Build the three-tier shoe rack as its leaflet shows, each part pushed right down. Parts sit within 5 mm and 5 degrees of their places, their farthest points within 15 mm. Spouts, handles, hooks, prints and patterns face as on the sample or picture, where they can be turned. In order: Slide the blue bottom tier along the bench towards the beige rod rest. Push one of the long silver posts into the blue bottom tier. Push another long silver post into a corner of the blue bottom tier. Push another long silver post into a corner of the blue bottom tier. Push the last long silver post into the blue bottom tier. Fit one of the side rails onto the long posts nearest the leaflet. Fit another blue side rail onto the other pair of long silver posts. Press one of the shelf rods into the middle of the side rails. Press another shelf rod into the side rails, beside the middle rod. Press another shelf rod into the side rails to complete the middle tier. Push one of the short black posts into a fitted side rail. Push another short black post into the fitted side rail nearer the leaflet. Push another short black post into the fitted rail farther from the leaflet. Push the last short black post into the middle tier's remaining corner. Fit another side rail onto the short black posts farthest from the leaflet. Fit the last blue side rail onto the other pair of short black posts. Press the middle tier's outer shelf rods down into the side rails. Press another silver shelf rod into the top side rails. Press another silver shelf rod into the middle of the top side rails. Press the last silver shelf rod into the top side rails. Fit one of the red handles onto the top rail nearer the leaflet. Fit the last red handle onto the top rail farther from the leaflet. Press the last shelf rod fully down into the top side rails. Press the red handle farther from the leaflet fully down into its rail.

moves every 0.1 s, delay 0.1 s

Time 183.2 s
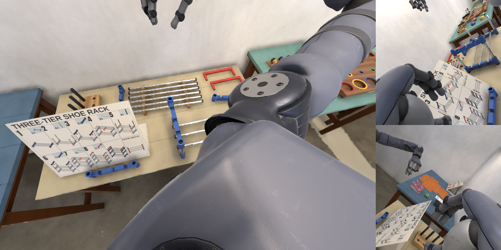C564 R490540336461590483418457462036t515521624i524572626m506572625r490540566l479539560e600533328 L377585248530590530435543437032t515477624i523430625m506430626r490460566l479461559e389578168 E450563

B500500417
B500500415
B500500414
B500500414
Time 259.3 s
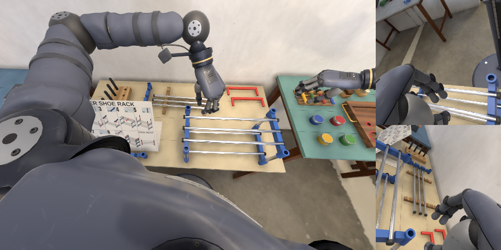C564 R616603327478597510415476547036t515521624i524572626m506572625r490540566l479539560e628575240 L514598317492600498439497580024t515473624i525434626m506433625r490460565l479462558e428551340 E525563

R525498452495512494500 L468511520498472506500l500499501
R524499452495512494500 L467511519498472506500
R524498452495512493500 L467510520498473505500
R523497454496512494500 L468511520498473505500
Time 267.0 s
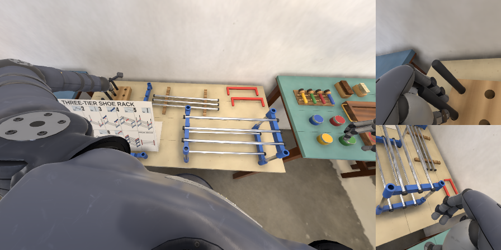C564 R638602284500600500436500577036t515521624i524572626m506572625r490540566l479540560e634559192 L383666396493599515563516424008t514466625i525444626m506443625r490460559l479460553e393564315 E525563

L511471496500502500500
L523475493500506500500i498507497r499499499l500499499
L539481490500510500500
L551485486500512500500t502488496m500504498r500499499l500499499
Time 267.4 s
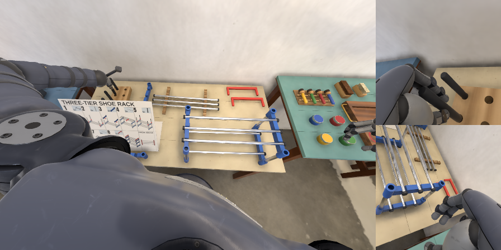C564 R638602284500600500436500577036t515521624i524572626m506572625r490540566l479539560e634559192 L388654395494599516560516422008t514467625i524444626m506443625r490459557l478459552e388557310 E525563

L557485485500513500500t503487496i498507497m500505498r500499499
L558485484500513500500i498508497
L558485484500514500500m499505498r500498499e500496502
L557486484500514500500e502496504
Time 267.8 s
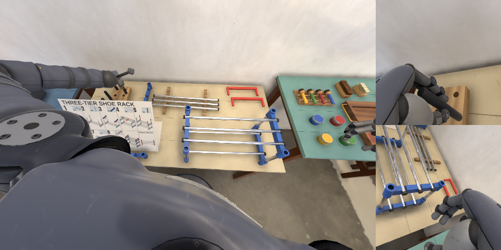C564 R637602284500600500436500577036t515521624i524572626m506572625r490540566l479540560e634559192 L411648388496599517544517412008t514466625i524444626m507443625r490458556l478458551e385555307 E525563

L558485485500513499500
L558486484499513499500
L558486484499514500500
L557486484500514500500
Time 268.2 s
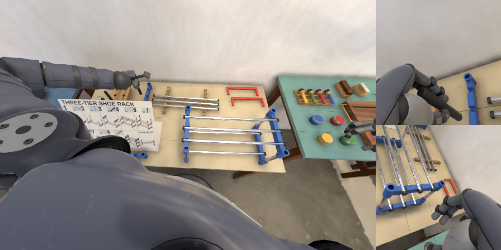C564 R637601284500600500436500577036t515521624i524572626m506572625r490540566l479539560e634559192 L437641381500599517525516405008t515466625i524444626m506444625r490457556l478458551e387554310 E525563

L557485485500514500500
L557485485500513500500e517501520
L558485485500513500500e520502522
L558485484500514500500e523505522
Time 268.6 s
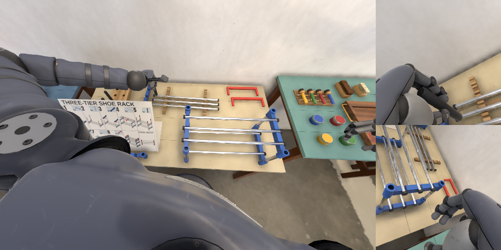C564 R638602284500600500436500577036t515521624i524572626m506572625r490540566l479539560e634559192 L465634373503598517503517401008t515466625i524444626m506444625r490457556l478458551e395556319 E525563

L558485484499514499500e525505522
L557484485499513499500e528503523
L557485485500513500500e532502524
L558485484500514500500e536500524
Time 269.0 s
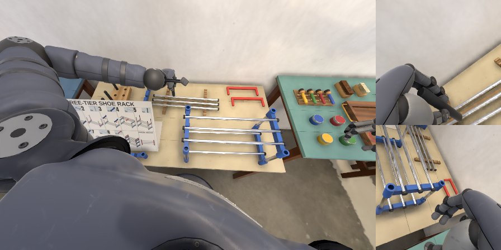C564 R638601284500600500436500577036t515521624i524572626m506572625r490540566l479539560e634559192 L490627366507599515483516403008t515466625i524444626m506444625r490457556l478458551e408558329 E525563

L558485484500514500500e538498523
L557485484500514500500
L557485484500513499500
L557485485500513499500e544497516
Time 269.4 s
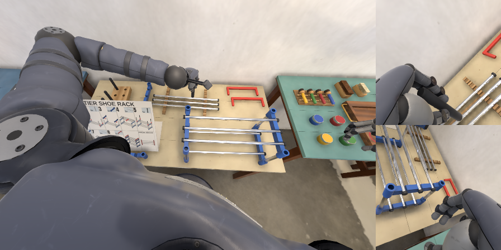C564 R637602284500600500436500577036t515521624i524572626m506572625r490540566l479539560e634559192 L516620359510599513463516409008t515466625i524444626m506444625r490457556l478458551e425557338 E525563

L557485485500514500500e546494514
L558484485500514500500e546494511
L558484485500513499500e545494508
L557485484500513499500e546493505
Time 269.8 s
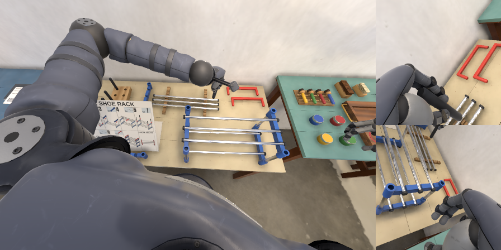C564 R637602284500600500436500577036t515521624i524572626m506572625r490540566l479540560e634559192 L538615353512599511447516417008t515466625i524444626m506444625r490457556l478458551e441555342 E525563

L557485484500514500500e547493502
L557484485500514500500e547493499
L557484485500513499500e547492496
L557485484500513499500e547491493
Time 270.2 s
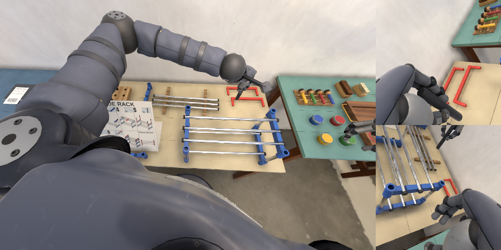C564 R637602284500600500436500577036t515521624i524572626m506572625r490540566l479539560e634559192 L563608346514599509431516429008t515466625i524444626m506444625r490457556l478458551e461552343 E525563

L558484484500514499500
L556485485500514499500
L551487487500513500500
Re500500500 L543491489500512500500e536496485
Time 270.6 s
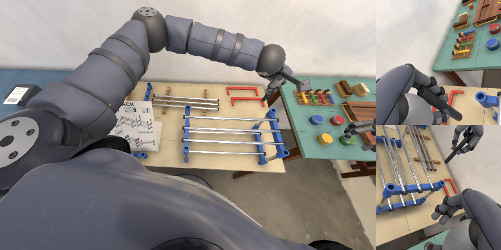C564 R637602284500600500436500577036t515521624i524572626m506572625r490540566l479539560e634559192 L591601337515599505417515447008t515466625i524444626m506444625r490457556l478458551e486549337 E525563

L529503493500507499500e524502489
Re500498499 L515512497
L505510499i498509497m500504498
hold
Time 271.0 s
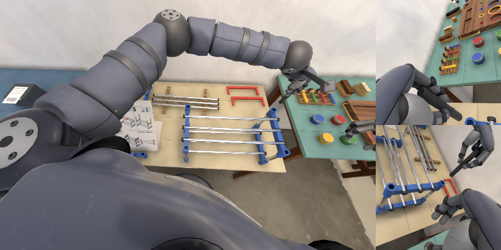C564 R637601284500600500436500577036t515521624i524572626m506572625r490540566l479540560e634558192 L602601334516599503412515455008t515466625i524444626m506444625r490457556l478458551e493549334 E525563

hold
hold
L500512501498500501500
L500523502496500503500
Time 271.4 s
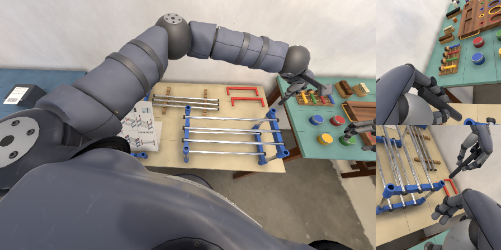C564 R638602284500600500436500577036t515521624i524572626m506572625r490540566l479540560e634558192 L603603334516599503412516454008t515466625i524444626m506444625r490457556l478458551e494550333 E525563

L499524501496500502500
L499518501498500501500
L499511501
L500505500
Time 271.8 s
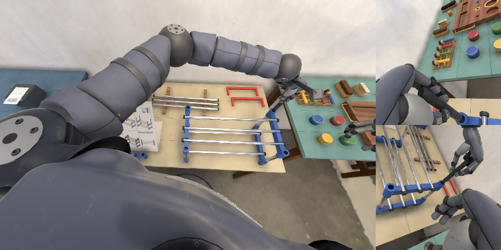C564 R637602284500600500436500577036t515521624i524572626m506572625r490540566l479540560e634558192 L602612335513599498412511454008t515466625i524444626m506444625r490457556l478458551e494555332 E525563

L500502499
L500502500
L500503500
L500504500
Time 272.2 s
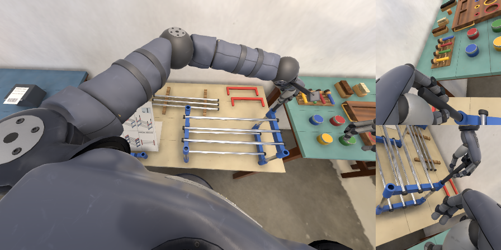C564 R637602284500600500436500577036t515521624i524572626m506572625r490540566l479539560e634558192 L602614335513599499412511454008t515466625i524444626m506444625r490457556l478458551e495556332 E525563

L500503500
hold
Li497510496
hold
L499501500
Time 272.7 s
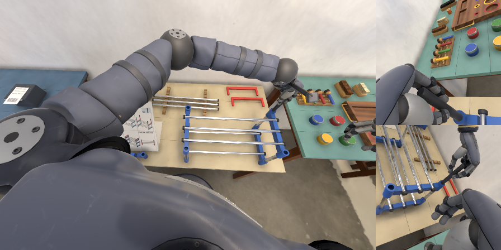C564 R637602284500600500436500577036t515521624i524572626m506572625r490540566l479539560e634558192 L603615335513599499412511454008t514466625i524444626m506444625r490457556l478458551e495557332 E525563

L499503500501500499500
L499505500502500498500
L499509500
L500513500
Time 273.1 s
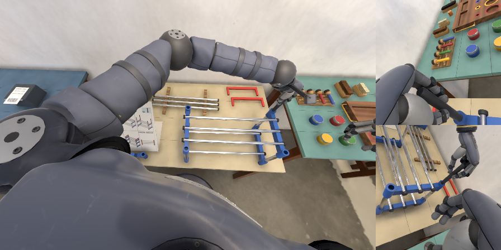C564 R638601284500600500436500577036t515521624i524572626m506572625r490540566l479539560e634558193 L603616335516599500412514454007t514466625i524444625m506444625r490457556l478458551e495558333 E525563

L500516501
L499518501
L499520502
L499521502
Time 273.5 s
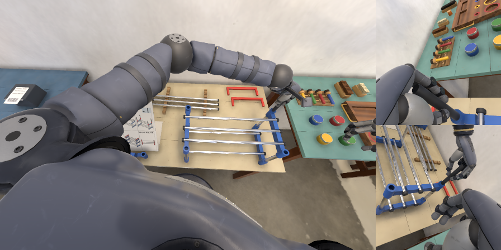C564 R638602284500600500436500577036t515521624i524572626m506572625r490540566l479539560e635558193 L603619335516599501412514454007t515466624i524445625m506443625r490457556l478458551e495560332 E525563

L499522501
L499523501
L498525501499499502500t501487496i499506498m500505498e500520495
L498528502499499503500e499527493
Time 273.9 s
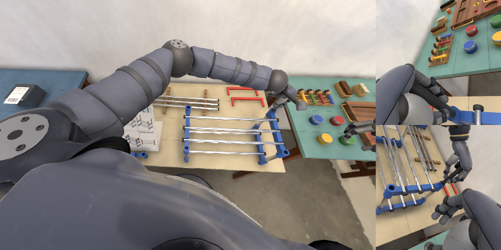C563 R638601284500600500436500577036t515521624i524572626m506572625r490540566l479540560e635558193 L603624335516599500412514454007t515466624i524445625m506443625r490457556l478458551e495565331 E525563

L498528502e499527493
L497529502
L497530502
hold
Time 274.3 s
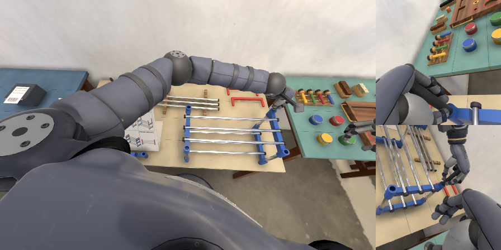C563 R638601284500600500436500577036t515521624i524572626m506572625r490540566l479540560e636558194 L604625336516599501412515454007t515465624i524444625m506443625r490457556l478458551e496570331 E525563

hold
L499519502t501491498i499505499m500504499
L499509502500500503500t500497499i499502499m500501499
L500505502t500501500i500499500m500499500
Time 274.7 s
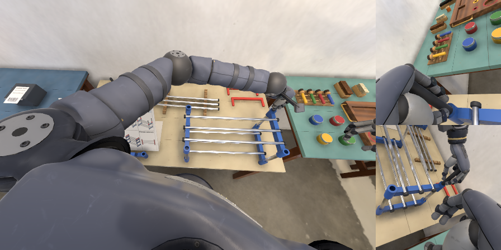C563 R638601284500600500436500577036t515521624i524572626m506572625r490540566l479539560e635558193 L603625335515599501412514454007t515465624i525444626m506442625r490457556l478458551e495569331 E525563

L500499502500500501500t500502500i500498500m500498500
L499486501t500503500i500497500m500497500
L500471501t500504500i500496500m500496500
L500458500t500510500i499487499m500490500r500502504l501502502e499476506
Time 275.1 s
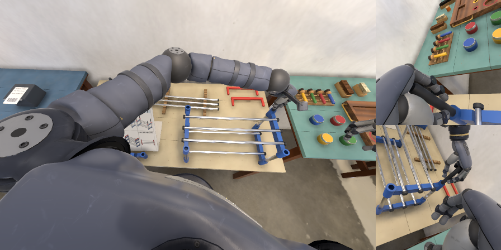C564 R637601284500600500436500577036t515521624i524572626m506572625r490540566l479539560e634558192 L602619335514599502412513454015t515469624i525441626m506439625r490457556l478458551e494566331 E525563

L499454500t500508500i499489500l500501503e500473506
L499457500t500505500r500502507l500502506e498476505
L494466501500498500500i500498500r500500504e496482505
L478479505497492501500r500500504l500500502e482490510
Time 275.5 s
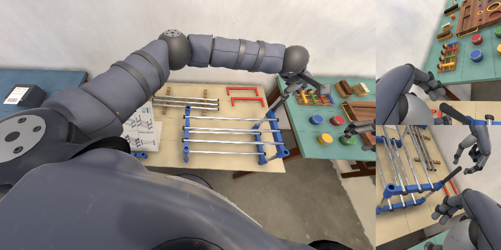C564 R637602284500600500436500577036t515521624i524572626m506572625r490540566l479540560e634558192 L602603335514599502412513454032t515477624i524430626m506431625r490459562l478460556e493558333 E525563

L459492509494486501500m500499500l501500502e470496515
L446499513493481501500r500500502e459499517
L440499514492479502500l501501502e456500515
L438500514492479502500r500501501e455501512
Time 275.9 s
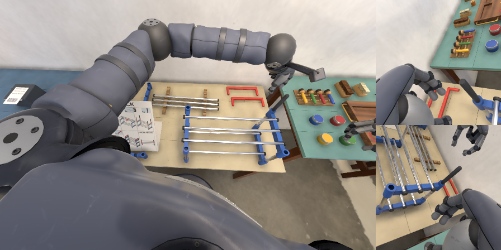C564 R637601284500600500436500577036t515521624i524572626m506572625r490540566l479539560e634558192 L584599339513599497425508434033t515477624i524430625m506430625r490459565l479461558e481555339 E525563

L439501513492479502500r500501501l500500501e454500509
L439501513492478502500e455500506
L438501514493478503500e453497504
L438501514493478503500
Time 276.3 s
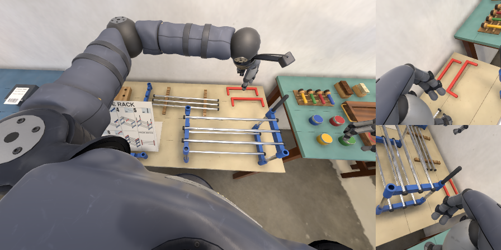C564 R637602284500600500436500577036t515521624i524572626m506572625r490540566l479540560e634558192 L554599346513599489453496412033t515477624i524430625m506429625r490460566l479461560e456555344 E525563

L438500513493478503500
L438500513494478503500
L438500513494478503500
L439501513494478503500e456495490
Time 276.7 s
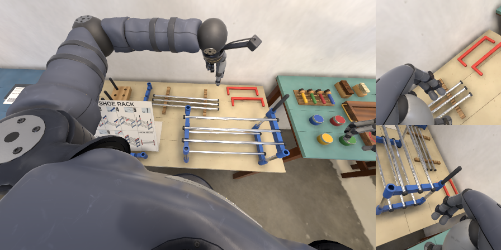C564 R637601284500600500436500577036t515521624i524572626m506572625r490540566l479539560e634558192 L531598351514598485481488403033t515477624i524430625m506429625r490460566l479461560e441554342 E525563

L439501513495478503500e455495487
L438500513496478503500e456496484
L438501513496478503500e459495482
L439500513496478503500
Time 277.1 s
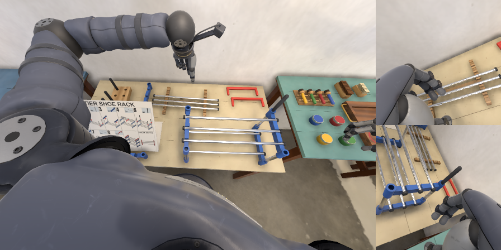C564 R638602284500600500436500577036t515521624i524572626m506572625r490540566l479540560e634558192 L504599356516597483514481403033t515477624i524430625m506429625r490460566l479461560e421553337 E525563

L439500513496478504500
L439500513497478504500
L440500512498478504500
L440499512498478504500
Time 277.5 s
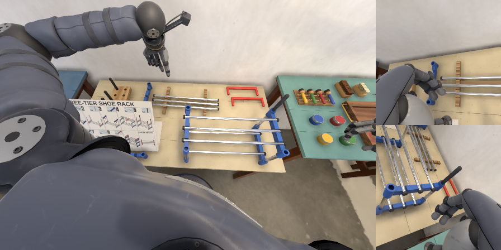C564 R637601284500600500436500577036t515521624i524572626m506572625r490540566l479539560e634558192 L477598362517597484546478414033t515477624i524430625m506429625r490460566l479461560e404551328 E525563

L439499513498478504500
L439500513499478505500
L440500512499478506500
L441500512499478506500
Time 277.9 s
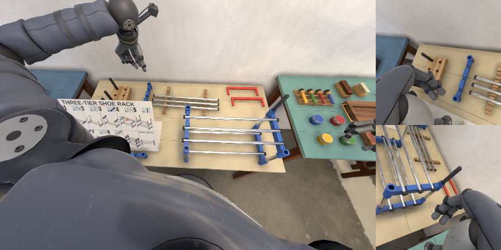C564 R638601284500600500436500577036t515521624i524572626m506572625r490540566l479539560e634558192 L447598369515598488576480438033t515477624i524430625m506429625r490460566l479461560e391550316 E525563

L441500512500478505500
L441501512501477506500
L444502512501476507500
L451506510501476508500
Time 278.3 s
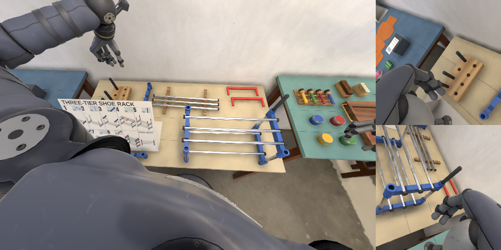C564 R638601284500600500436500577036t515521624i524572626m506572625r490540566l479540560e634558192 L425598374511599492592487464033t515477624i524430625m506429625r490460566l479461560e387549311 E525563

L457512509501476508500e501500503
L457522510501479508500e501500503
L455531511502482507500
L458541509502483507500
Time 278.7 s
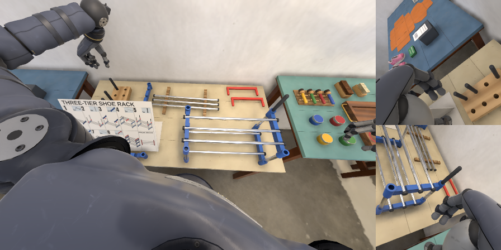C564 R637602284500600500436500577036t515521624i524572626m506572625r490540566l479539560e634558192 L404606379502600496600498496033t515477624i524430625m506429625r490460566l479461560e387549311 E525563

L464549507502481508500
L470553507502480509500
L475553507503481509500
L480548505503483508500
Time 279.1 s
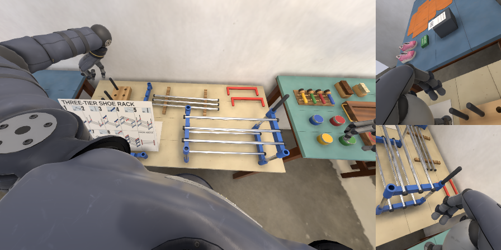C564 R638601284500600500436500577036t515521624i524572626m506572625r490540566l479540560e634558192 L389627382492600497596509525033t515477624i524430625m506429625r490460566l479461560e392555316 E525563

L484540503502485507500
L490533502501491505500
L495527501
L498515500
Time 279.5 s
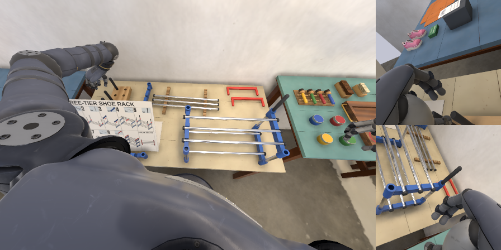C564 R638602284500600500436500577036t515521624i524572626m506572625r490540566l479540560e634558192 L382645383483599497589516542033t515477624i524430625m506429625r490460566l479461560e403566324 E525563

L500504500
hold
hold
hold
hold
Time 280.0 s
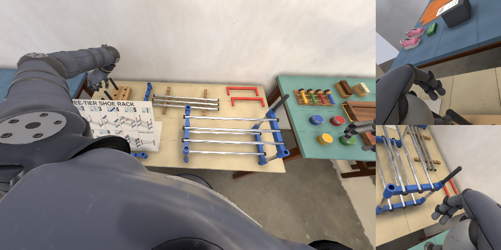C564 R638602284500600500436500577036t515521624i524572626m506572625r490540566l479540560e634558192 L382646384483599498589516542033t515477624i524430625m506429625r490460566l479461560e404567324 E525563

L501512500t500498500i500501500
L501524499500500499500t501493499i499503500m500502500r500500499l500500499e511510506
L501532500t500498500i500501500m501500500r499500500l501500500
L500532501t500495499i500503499m500502499r500500499l500500499
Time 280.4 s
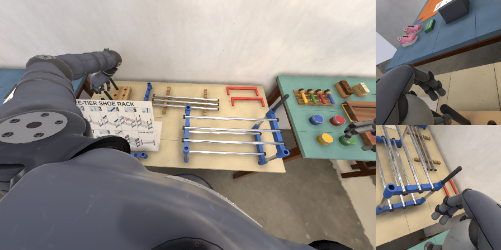C564 R637601284500600500436500577036t515521624i524572626m506572625r490540566l479540560e634558192 L382653383484599498589516542028t515473624i523431625m506430625r490460565l479461559e406569325 E525563

L501527500t500501500i500501500m500502500r500500501l500500501
L500519500t500498500i500502500m500501500l500500501
L500515500t500495499i500503500m500502500r500500498l500500499
L500513499t501490498i499505499m500504499r500500497l501500497
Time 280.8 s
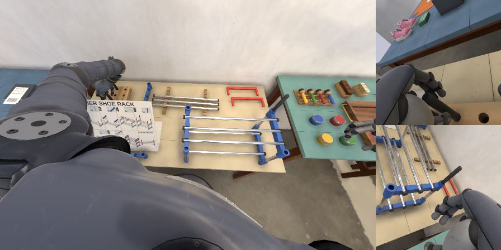C564 R637601284500600500436500577036t515521624i524572626m506572625r490540566l479540560e634558192 L382664383484599498589516542024t515472624i524433625m506432625r490460566l479461560e413576327 E525563

Lt500503501i500499501m500501501r500500501l501500500
L500502500i500497501m500499501r500500502l500500502
Ll500500502
hold
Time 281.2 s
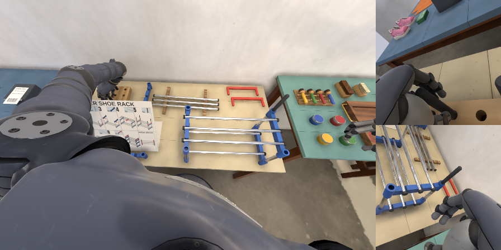C564 R638601284500600500436500577036t515521624i524572626m506572625r490540566l479540560e634558192 L382666383484599498590515542025t515473625i523433626m506433625r490460566l479461560e416579328 E525563

hold
hold
hold
Lt500494500i500506500m500504500
